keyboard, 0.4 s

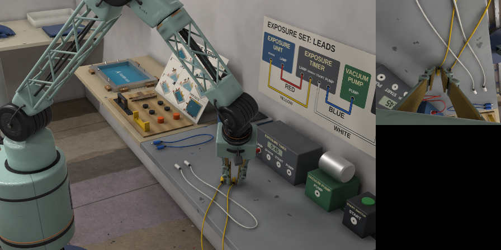R 158 856 1265, 5 92 40, -99 -1 13, 22. Base. Camera 886, 0 46 89, 100 0 0

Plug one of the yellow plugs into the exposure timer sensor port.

> f2
